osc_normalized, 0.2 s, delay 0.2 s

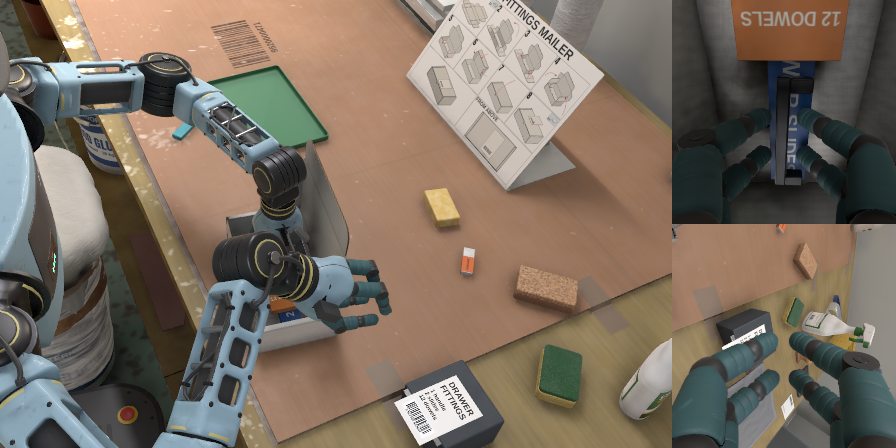R 539 -225 259, 77 2 -64, 64 1 77, 8, tips 18 -12 131, 19 12 131, -19 12 131, -19 -12 131. L 475 56 31, 0 0 -100, -100 -2 0, 19, tips 19 18 131, 19 -18 131, -19 -19 131, -19 19 131. Base. Camera 270 -739 1061, 24 62 -75, 96 -28 8

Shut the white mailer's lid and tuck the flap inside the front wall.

[0.000, 0.000, 0.000, 0.000, 0.000, 0.000, 0.85, 0.000, 0.000, 0.000, 0.000, 0.000, 0.000, 0.000, 0.000, 0.000, 0.000, 0.000, 0.000, -0.004, 0.005, 0.115, 0.000, 0.000, 0.000, 0.75, 0.000, -0.020, -0.006, 0.000, 0.038, -0.012, 0.000, 0.038, -0.012, 0.000, -0.049, -0.012, 0.000, 0.000, 0.000]
